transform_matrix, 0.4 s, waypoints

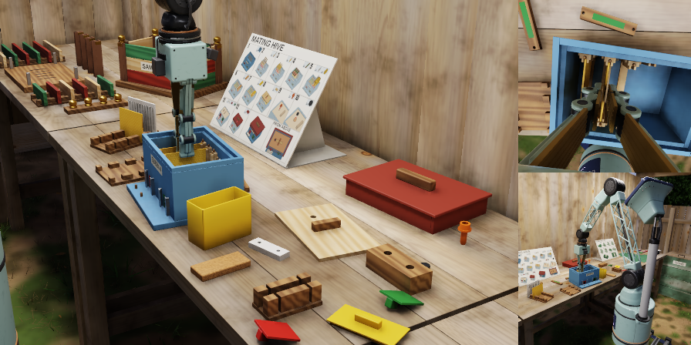R 468 -314 117, 1 0 -100, -67 -75 -1, 10. Base. Camera -807 -1092 634, 84 39 -37, 42 -91 0
matrix: 0.746 -0.666 0.008 0.468 -0.666 -0.746 0.004 -0.314 0.003 -0.008 -1.000 0.117; gripper: 0.010
base: 0.000 0.000 0.000

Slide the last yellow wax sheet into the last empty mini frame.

matrix: 0.740 -0.673 0.003 0.470 -0.673 -0.740 -0.001 -0.312 0.003 -0.001 -1.000 0.148; gripper: 0.017
